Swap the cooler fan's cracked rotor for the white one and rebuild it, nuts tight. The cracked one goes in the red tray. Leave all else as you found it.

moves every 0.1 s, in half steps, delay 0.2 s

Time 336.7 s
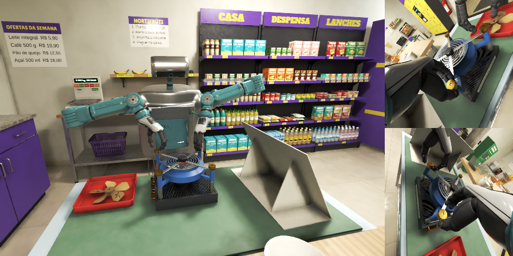C516 R459579457499600499584500445042t515518624i524576625m506575625e368548465 L508586466499600500515500599030t515476624i524431626m506431625e581518511

L500500500
hold
hold
hold
Lt500495500i500506500m500505500
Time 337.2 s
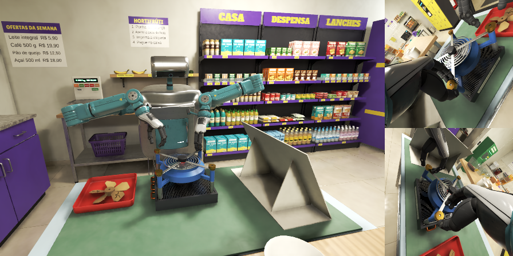C516 R460577457499600500584500445042t515518624i524576625m506575625e369547464 L508586466500600500514500599030t515476624i524431626m506431625e580517511

L502500500
Lt500495500i500506500m500505500
Lt500501500i500504500m500501500
Lt501488497i499507498m500506498
L500502502t502474491i497513495m499512494
Lt503465485i497518493m499517492
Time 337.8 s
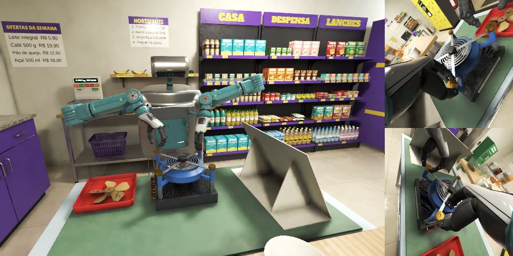C516 R460577457499600500584500445042t515518624i524576625m506575625e369547464 L509586466500600500514500599022t516472624i525437626m506435626e580517511

hold
Li497519493
L500500500500504500500m500517493e499494504
Re498492502 L500500500500524500500e513500517
L500500500500540500500
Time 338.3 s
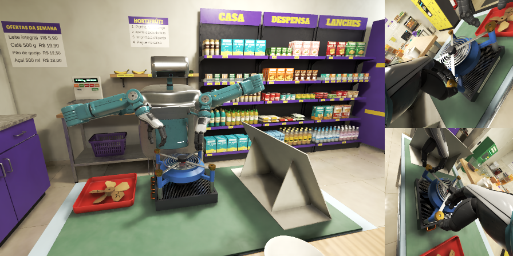C516 R460577457499600500584500445042t515518624i524576625m506575625e369547464 L509586467500600500514500599018t516470624i526438625m506436625e580517511

L500500500500532500500
hold
hold
hold
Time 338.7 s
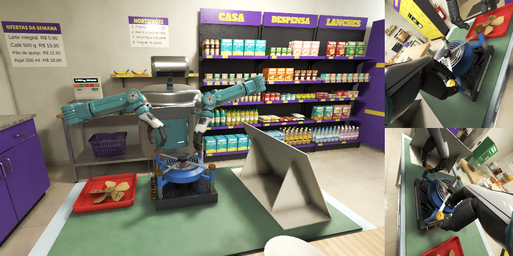C516 R460577457499600499584500445042t515518624i524576625m506575625e368546464 L509586467500600500534500594017t519470624i526439625m507436625e584518515

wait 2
L500500500500532500500e511498517
L502500500500564500500
L504500501500572500500t498467485i495516493
L502500500500548502500e510506512
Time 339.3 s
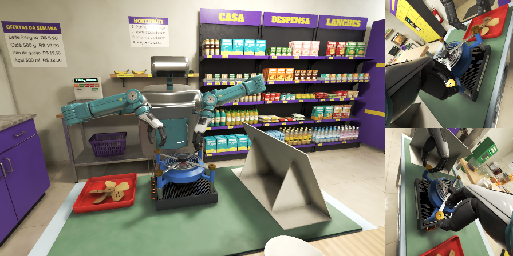C516 R460577457499600500584500445042t515518624i524576625m506575625e368546464 L509586467500600500548500588017t520469624i526439625m507436625e586519518

L502500500500520502500t493469486i496518493
hold
hold
L502500500500524498500t491469486
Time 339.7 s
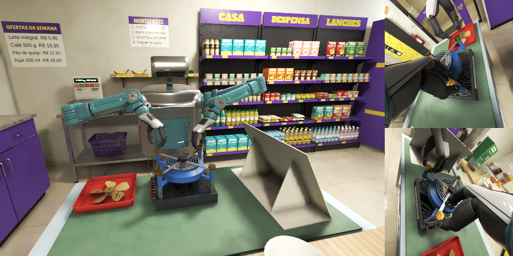C516 R460577457499600500584500445042t515518624i524576625m506575625e368546464 L509586467499600500570501571016t523469623i523438625m507437625e587519519

L502500500500544498500
L502500498500534500500t490469486
hold
Lt488469486m499515493
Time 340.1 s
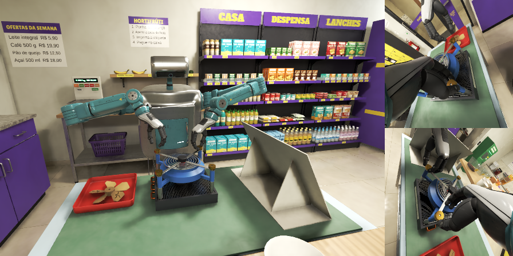C516 R460577457499600500584500445042t515518624i524576625m506575625e368546464 L509586467500600500582500557016t523469623i524438625m506437625e587522519

hold
R500500500500498500500t500502500i500497500m500498500 Lt495476491i498514495m500512495
R500500498500484500500t500504500i500498500 L502500498t496492498i500505499m501504499
R500502498500472498500t501515498i500493499m500493499 L502502498t500501500i500499500m501500500
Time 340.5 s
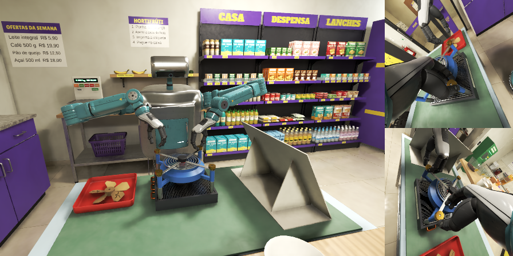C516 R460577457499600500584500446041t515518624i524575625m506574625e368546465 L509586467500600500583500556016t523469623i524437625m506437625e587522519

R500504498500466498500t500502500i500499500m500499500 Lt499501500m500499500
R500504500500464500500t501512498i499493499m500494499 L500500500t498502500i499499500m500498500
R500504500500462500500t500494501i500502501m500502501 Lt498502500i500498500m500497500
R500504498500462500500 L500496500t497505500i500494500m500494500
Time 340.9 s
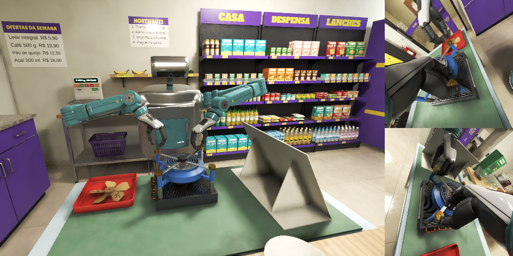C516 R460578457500600500594500467027t515527623i523570625m506570625e366548466 L509586466500600500583500555021t525471624i524435626m506435625e587522518

R498506500500464500500 L500472500t494511500i500488499m500489499
R500508500500464500500 L502446500500498500500t494509501i500491500m500492500
R500514500500466500500 L507442504500494500500t495505501i500496500e502476521
R500524500502470500500 L519454506500490500500t497501500e506480528
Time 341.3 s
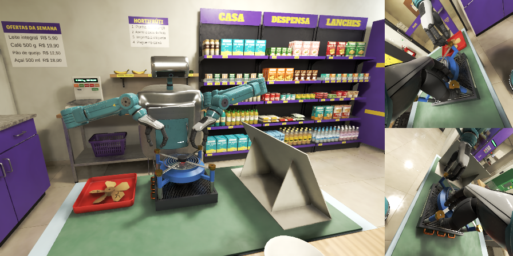C516 R459579456500600500600500494035t515522624i523572626m506572625e367550466 L509580466500600500583500555040t519481624i524425625m506426625e588520520

R500532500502478500500 L541474511500488500500t498500500
R500532500500484500500 L562490517500486500500
R500520500 L581498524500486500500
L591500526500484500500
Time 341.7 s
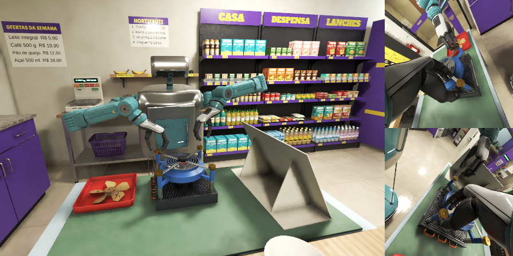C516 R459585456500600500599500512035t515522624i524572626m506572625e368554465 L517573469500600500578500562042t516482625i524424626m506425625e592520529

L589500525500484500500
L581500524502486498500
L564500518502490498500
L545500512500492498500
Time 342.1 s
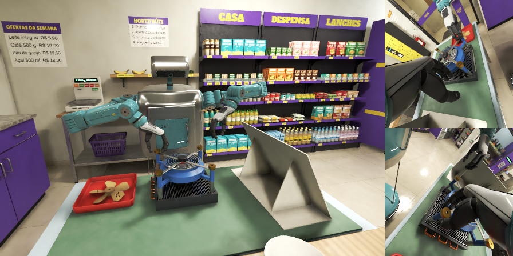C516 R459585456500600500599500512035t515521624i524572626m506572625e368554465 L536573474499600500571501571042t516482625i524424626m506425625e599530546

L523500505
hold
hold
hold
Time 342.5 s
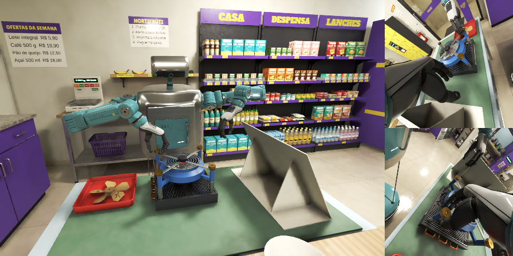C516 R459585456500600500599500512035t515521624i524572626m506572625e368554465 L542573476500600500568500573042t516482625i524424626m506425625e600533551

Rt500505500i500493500m500495500
R500502500500500502500
Rt500505500i500493499m500495499
Rt500504500i500493499m500495499
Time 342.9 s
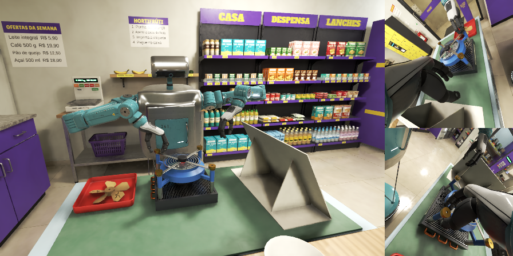C516 R459586456500600500599500512028t515525624i524567626m506568626e368554465 L542573476500600500568500573042t516482625i524424626m506425625e600533551

Rt500504500i500498500m500495500
R500500500m500501500
Rt501511497i499493498m500496498
Rt502521493i498487496m500490496
Rt502523491i498486495m500488495
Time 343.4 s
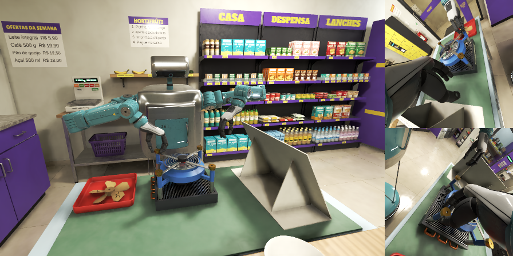C516 R459586456499600500599501512020t516529624i524564626m506565625e368554465 L542573476500600500568500573042t516482625i524424626m506425625e600533551

Rt502524491i498485495m500488495
hold
Rm499489496
R500498500500508500500t502525491i497485495m499488496
R500498500500518500500t502528489i497483494m499487495
R500500500498522500500t502524492i497486496m500489496
R500500500498522500500
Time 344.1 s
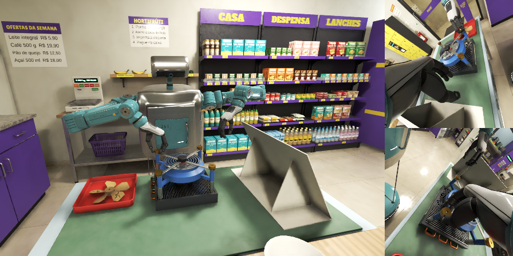C516 R459586456499600500600501508018t515530624i524563625m506564625e368554466 L542573476500600500568500573042t516482625i524424626m506425625e600533551

R500500498500522500500
R500500498500524500500t505526491i497486495m500488495
R498500498500540500500t507529488i497485494m499486494e493488503
R498500498500554500500t508533486i497483493m499484493 Le499492504
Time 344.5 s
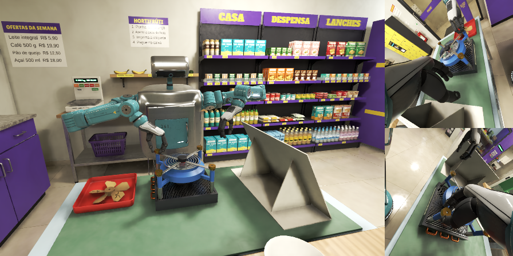C516 R460586457500600500600500492018t512529624i524562626m506564625e366553466 L542573476500600500568500573042t516482625i524424626m506425625e600533551

R499500496500548500500t510534485m499483492 L500500500
R499498496498534500500t512534485
R499498496498526500500
R499498496500524500500
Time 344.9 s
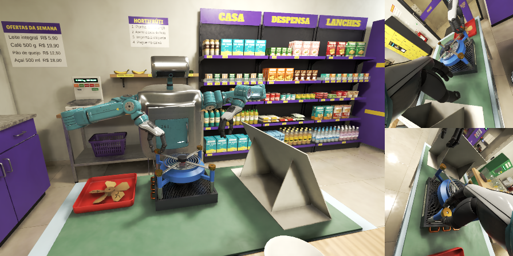C516 R460586457500600500592500461017t509530623i525561625m506565625e366552466 L542573476500600500568500573042t516482625i524424626m506425625e600532551

R499498496500524500500t514534485
R499498496500522500500
R499498496500516500500t516534485i496484493m499482491
hold
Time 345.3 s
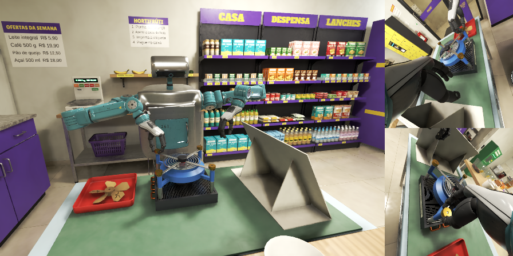C516 R460586457500600500585500447017t509530623i525561625m506565625e367552466 L542573476500600500568500573042t516482625i524424626m506425625e600532551

hold
R499500496t513527490i496488495m500486494
R499500496500502502500t505509498i498496499m500495499 L500500498500498500500
Rt500499500i500501500m500501500
Rt500499500i500501500m500501500
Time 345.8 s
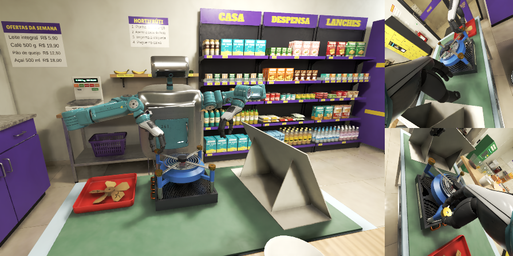C516 R460586457500600500583500444017t509530624i525561625m506565625e368552465 L542573476500600500568500573042t516482625i524424626m506425625e600532551

Rt501499500i500502500m500502500
R498496500t501499500i500501500m500503500
R498470500500498500500t501495500i500505500m500506500
R498444500500496500500t504489500i499512499m500510500
